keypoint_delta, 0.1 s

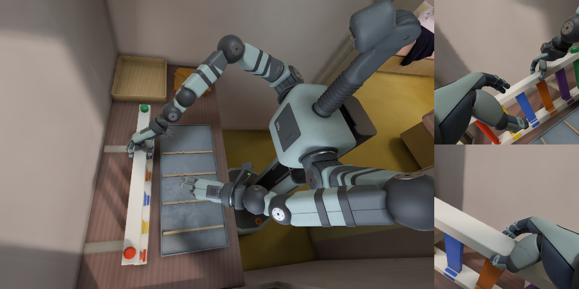R -151 695 343, -4 86 -51, -99 -10 -10, 38, tips 12 15 104, 19 66 105, 4 65 105, -9 36 47. L 46 594 218, -33 85 42, 94 32 10, 62, tips 13 -2 104, 20 -76 105, 5 -77 105, -8 -34 55. Base. Camera 1727, 16 84 51, 98 -19 0

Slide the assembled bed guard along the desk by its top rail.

R505501472486498498516501500t503527492i499484497m500485496r500500501 L500500499504502501496499500t500500500i500500500m500500500r500500500 B500500500
